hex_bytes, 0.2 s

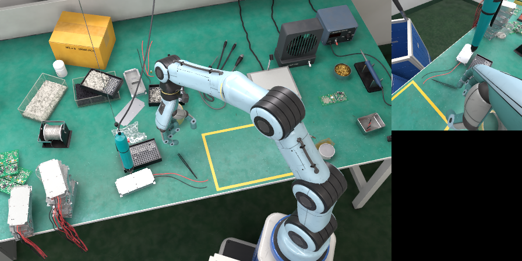R -49 1338 794, 55 83 -9, -74 44 -51, 41, tips 18 15 142, 18 96 143, 7 52 89, -12 48 78, -26 47 71. Camera 1438, -1 86 52, 100 1 0

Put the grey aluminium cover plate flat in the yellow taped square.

6DF8E079B6D684C943A33800800800800800800800800800800800800800800800
